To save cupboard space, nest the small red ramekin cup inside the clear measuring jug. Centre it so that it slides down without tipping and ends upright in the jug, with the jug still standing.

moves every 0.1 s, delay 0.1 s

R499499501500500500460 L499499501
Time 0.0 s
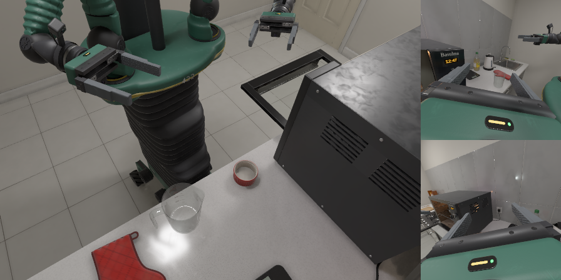C553 R469591354593507463465485408110e424539438 L549617431467507406407513533110e530546500

R503503499500500501460
R509510496501500503460
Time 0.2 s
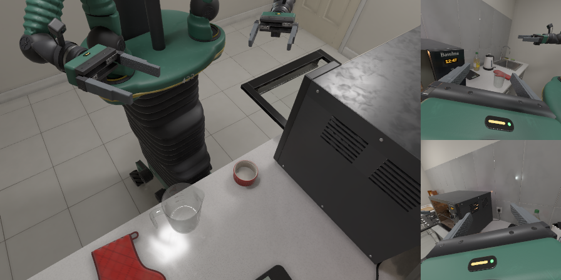C553 R469592354593507463465485408096e424539438 L549617431467507406407513533110e530546500

R517519491503501506460 L499498500
R524526487504501509460
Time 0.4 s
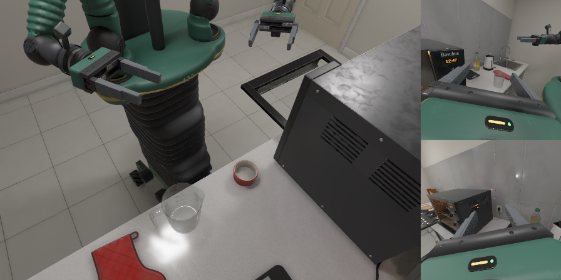C553 R472595353593510463465485407067e424539437 L549617431468507406407513533110e530546500

R530535484504501512463
R535542483505501514500
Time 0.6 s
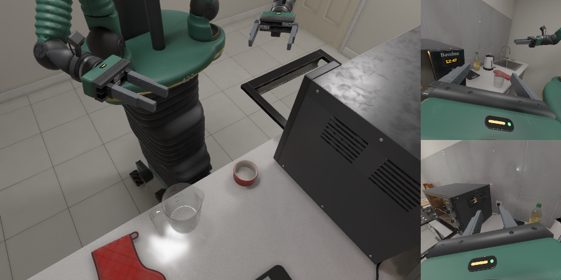C553 R477601350591518464466485407039e424539435 L549616431468507406407513533110e530546500

R538546486505502515500
R539548490505502515500
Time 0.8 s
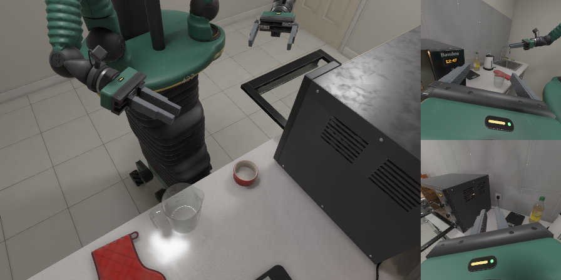C553 R486610346589528464467485407023e423539430 L549617431468507406407513533110e530546500

R538549495506502515500
R537550500506502515500
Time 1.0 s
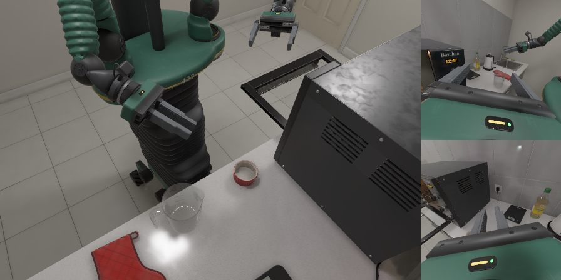C553 R494621344585539465468485406023e424539424 L549617431468507406407513533110e530546500

R536550505505502515500
R535550510505502515500
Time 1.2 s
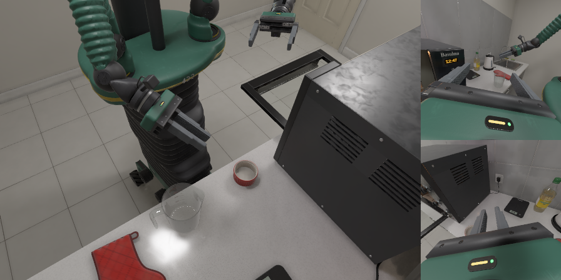C553 R502632345580549466469486406023e425540417 L549617431468507406407513533110e530546500

R533551514505502515500
R530552518505502514500
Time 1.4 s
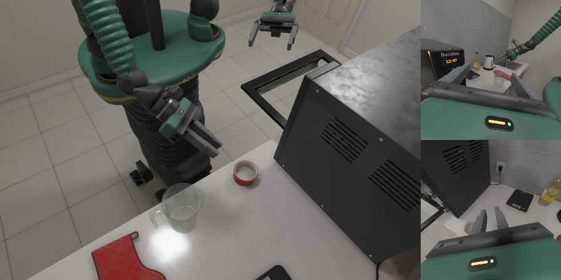C553 R510643347574558467469486406023e428541410 L549617431468507406407513533110e530546500

R526554523505502515500
R522554526506501515500
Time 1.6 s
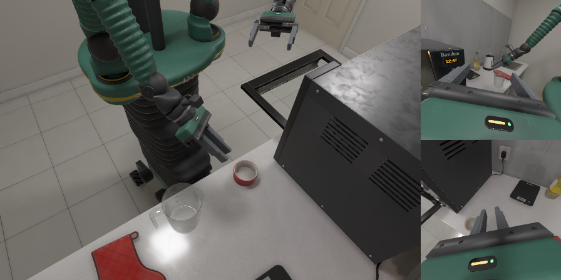C553 R516654350568566468469486406023e434544403 L549617431468507406407513533110e529546500

R517554530506501515500e554517500
R512553532505501515500e560519514
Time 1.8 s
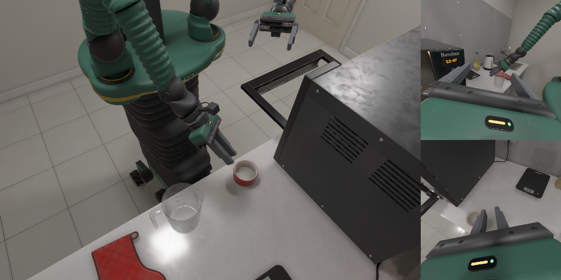C553 R521666356560575471471487405023e443548400 L549617431468507406407513533110e529546500

R508547531504501513500e556520520
R505540527503501511500e545519520
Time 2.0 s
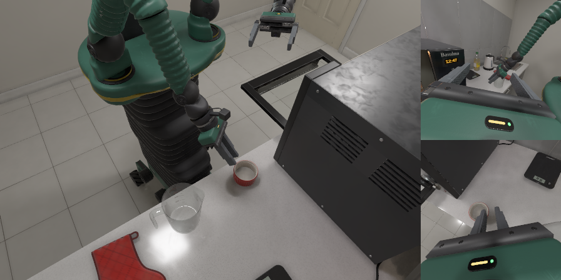C553 R524677363552582474472488405023e455552402 L549617431468507406407513533110e529546500

R503530521503501509500e534516516
R500521515502501507500
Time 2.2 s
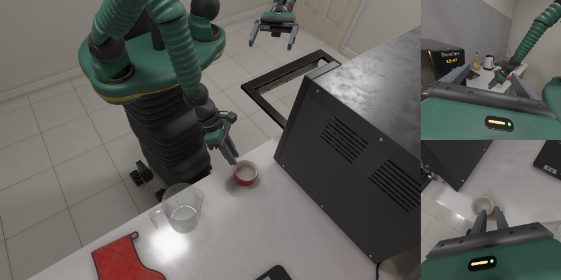C553 R525686368545586476472488405023e465556406 L550617431468507406407513533110e529546500

R499511508
R498504503
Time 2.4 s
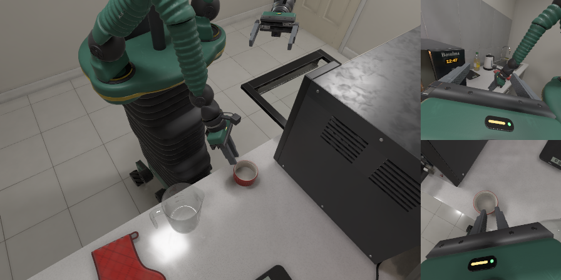C553 R525690371541588477472488405023e470559409 L550617431468507406407513533110e530545500

hold
hold
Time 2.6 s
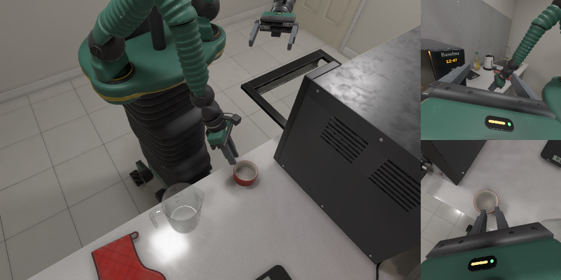C553 R525690371541588476472488405023e471559409 L549617431467507406407513533110e530545500

hold
hold
hold
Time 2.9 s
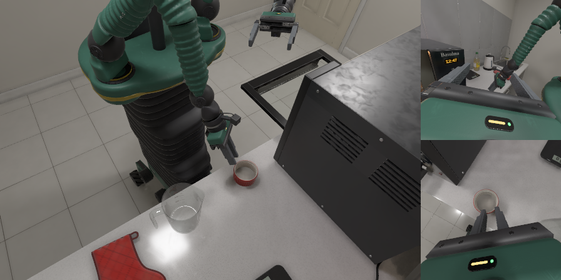C553 R525690371541588476472488405023e471559409 L549617431467507406407513533110e530545500

R498497500
hold
hold
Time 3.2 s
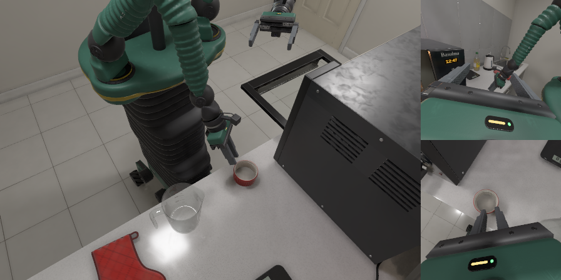C553 R525690371541588476472488405023e471559409 L549617431467507406407513533110e530545500

R499499501501500501500
R502503500503500504500
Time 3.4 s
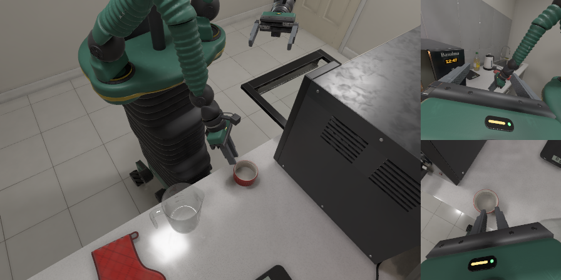C553 R525690371541588476472488405023e471559409 L549617431467507406407513533110e530545500

R507507499505500508500
R511513498507500513500e495518460
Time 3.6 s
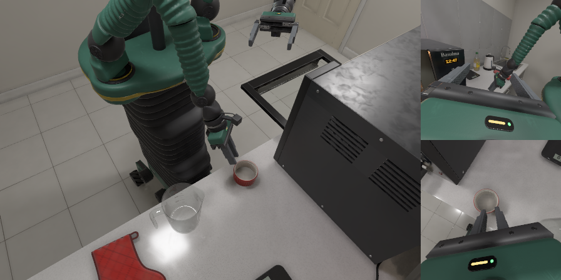C553 R526690371539589478472489405023e470560407 L549617431467507406407513533110e530545500

R515515497509500517500e495529448
R517515494511500518500e500541446
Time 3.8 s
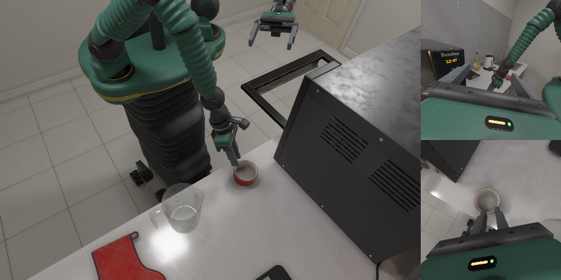C553 R528694372530594483473491404023e470563400 L549617431468507406407513533110e529546500

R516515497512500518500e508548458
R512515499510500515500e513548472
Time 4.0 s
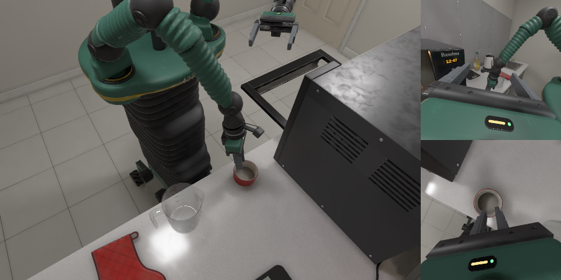C553 R532697370517598489474494404023e470571389 L549616431468507406407513533110e529545500

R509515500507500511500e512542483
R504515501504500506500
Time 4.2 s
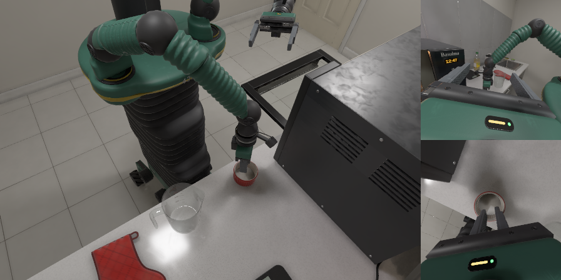C553 R535701370505600497475498403023e473581383 L549617431468507406407513533110e529546500

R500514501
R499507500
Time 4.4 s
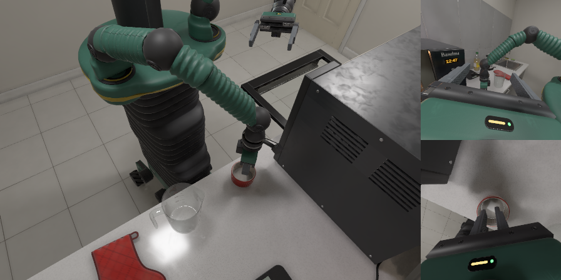C553 R537704370500600501474500403023e475588380 L549617431468507406407513533110e529546500

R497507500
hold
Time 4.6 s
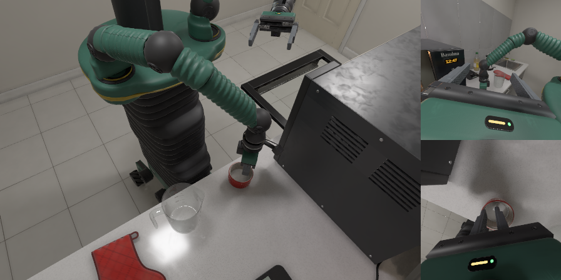C553 R537704370500600501474501403023e475589380 L549616432468507406407513533110e529545500

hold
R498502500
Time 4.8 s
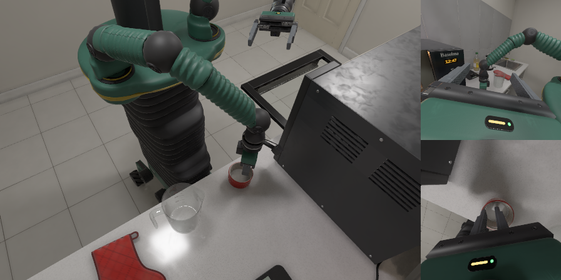C553 R537704370501600501474501403023e475589380 L549616432467507406407513533110e530546500

R497497500
R495494500
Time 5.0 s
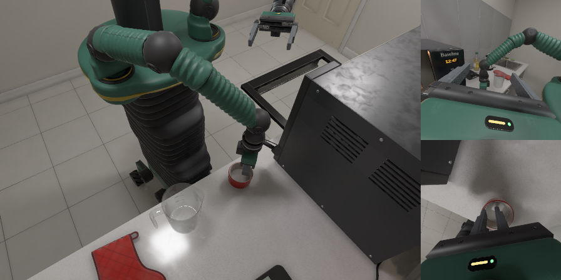C553 R537704370500600501474501403023e475589380 L549617431467507406407513533110e530546500

R492492498
R488495496
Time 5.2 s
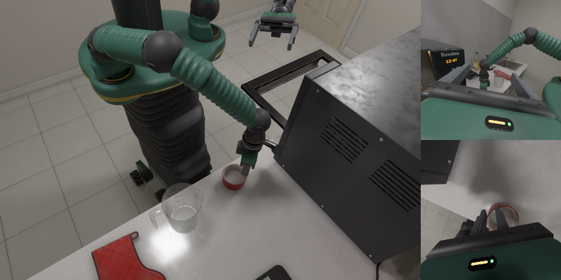C553 R536704369500600501474501403023e474588380 L549617431467507406407513533110e529546500

R486500495
R490506497
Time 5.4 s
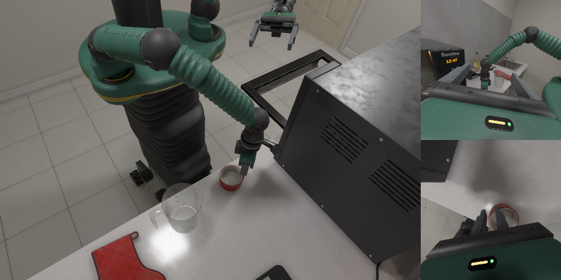C553 R534703369500600500475500403023e473586379 L549617431467507406407513533110e529546500

R494509498
R497507500
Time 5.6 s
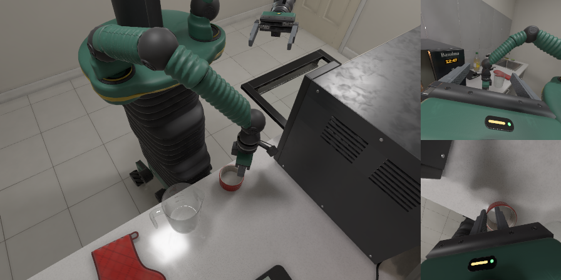C553 R532704368500600500475500403023e472586379 L549616431467507406407513533110e529546500

hold
hold
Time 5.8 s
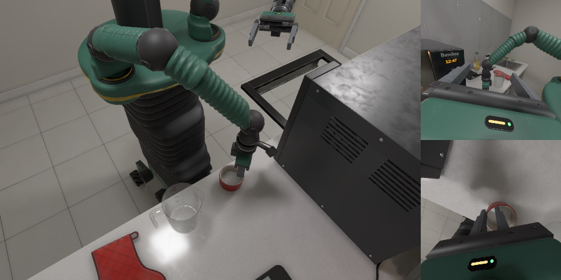C553 R532704368500600500475500403023e472587378 L549616432467507406407513533110e530545500

hold
hold
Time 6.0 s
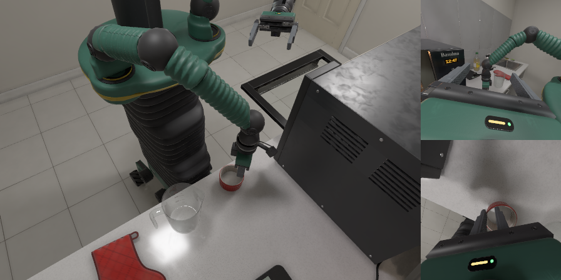C553 R532704368500600500475500403023e472587378 L549616432467507406407513533110e530546500

hold
L499499499
hold
R497502500
R497498500
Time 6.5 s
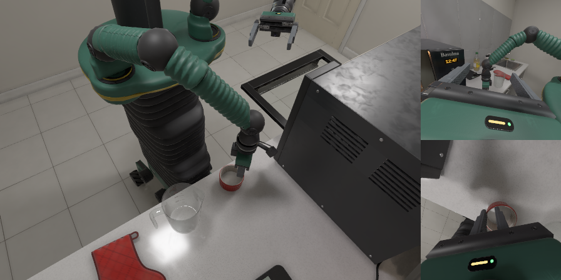C553 R532704368500600500475500403023e472587378 L549617432467507406407513533110e530546500

R496494499
R494491498
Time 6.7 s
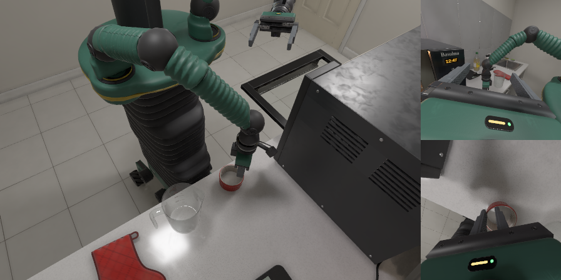C553 R532704368500600500475500403023e472586378 L549617431467507406407513533110e529546500

R487493497
R481498496
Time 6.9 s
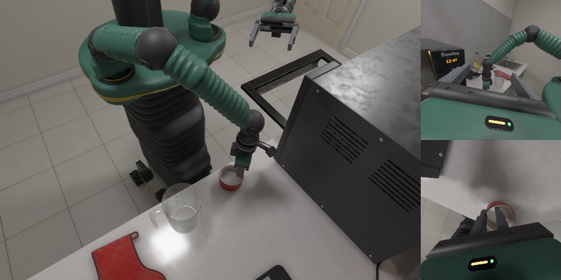C553 R531703367500600500475500403023e471585378 L549617431467507406407513533110e529546500

R481501494
R484501494
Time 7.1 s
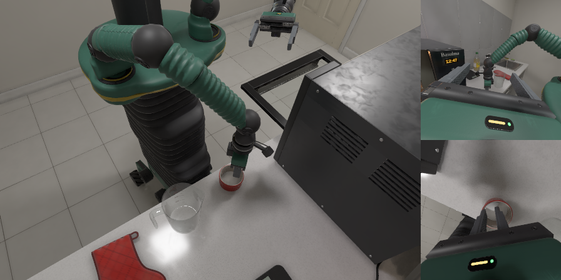C553 R528702366500600500475500403023e469583377 L549617431467507406407513533110e529546500

R490501497
hold
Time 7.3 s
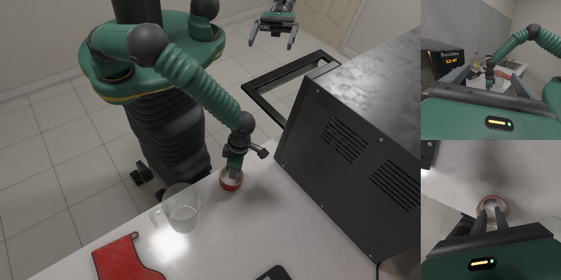C553 R524703365500600500475500403023e467582376 L549617431467507406407513533110e529546500

hold
hold
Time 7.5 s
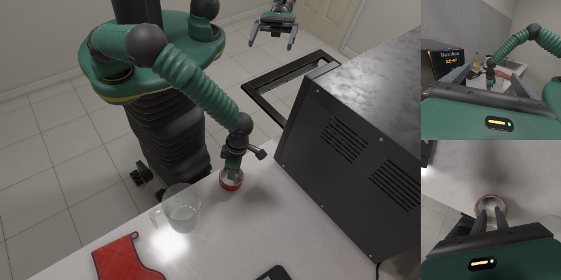C553 R524703364500600500475500403023e467582376 L549617431467507406407513533110e529546500

R499504501
R498509500
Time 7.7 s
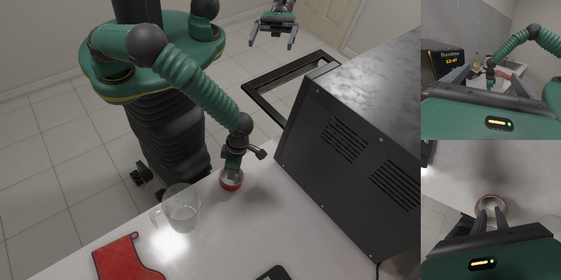C553 R524703365500600500475500403023e467582376 L549617431467507406407513533110e529546500

R498507500
hold
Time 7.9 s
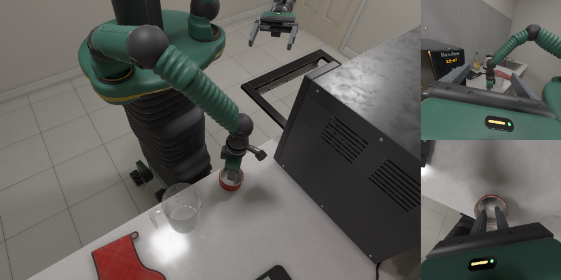C553 R523705365500600500475500403023e467584376 L549617431467507406407513533110e529546500

hold
hold
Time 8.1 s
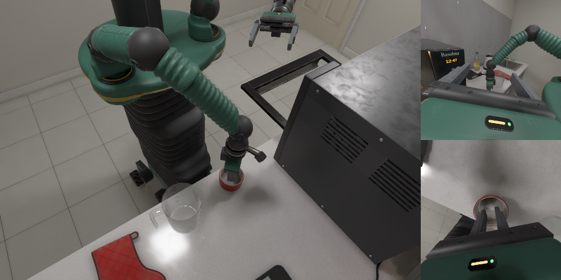C553 R523706365500600500475500403023e467584376 L549617431467507406407513533110e529546500

R499500500499501500540
R499501500500501500540
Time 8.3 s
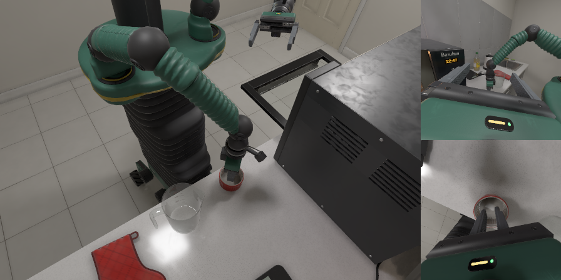C553 R523706365500600500474500403023e467584376 L549617431467507406407513533110e529546500

R499500500500500500536
hold
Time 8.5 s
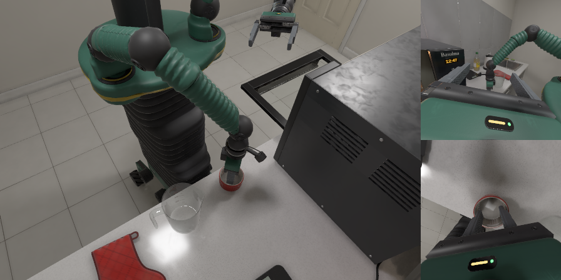C553 R524707365499600500474500404051e468584376 L549617431467507406407513533110e529546500

hold
R498497500
R498488500
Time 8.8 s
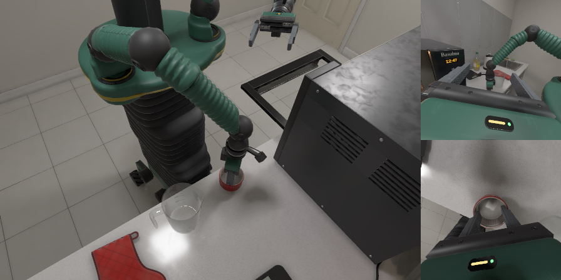C553 R524707365499600500474500403054e468584376 L549617431467507406407513533110e529546500

R499476500
R498462500
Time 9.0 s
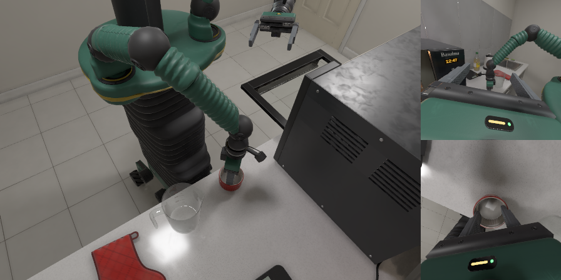C553 R523705364499600500474500403055e467583376 L549617431467507406407513533110e529546500

R496452499e486473508
R494446498500501500500e481473507
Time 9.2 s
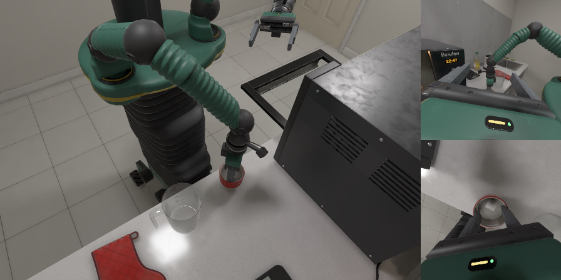C553 R524698364500600500474500403055e465579377 L549617431467507406407513533110e529546500

R493445497e477476504
R489446493500502500500
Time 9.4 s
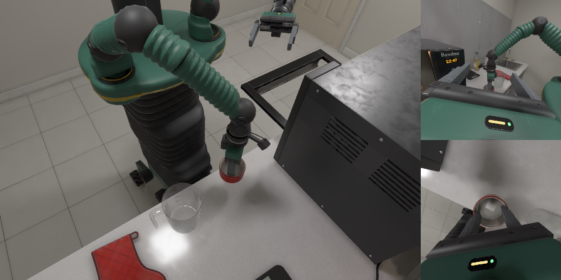C553 R523687364500600500474500404055e461573379 L549617431467507406407513533110e530546500

R485449488500504500500e474481502
R476460479501506500500e471487497
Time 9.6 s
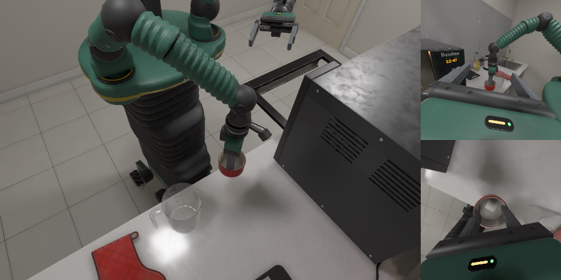C553 R521676363500600499472499404055e456567380 L549617431467507406407513533110e530546500

R466472471501508500500e471490496
R460486466500509500500e473493495
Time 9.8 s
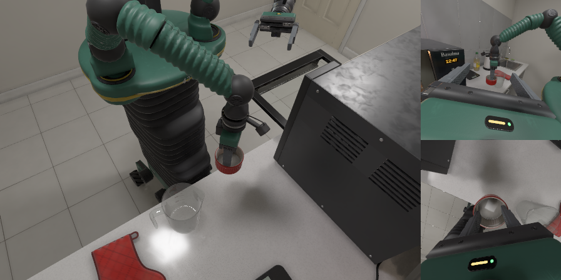C553 R517667359500600500469500405055e449564380 L549617431467507406407513533110e529546500

R458496464500509500500e476496494
R458501464500509500500
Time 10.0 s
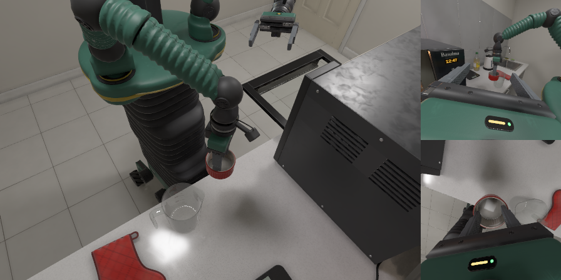C553 R509664352500600500462500407055e443562379 L549617431467507406407513533110e529546500

R458502464500510500500e476503490
R460502466500510500500e475507488
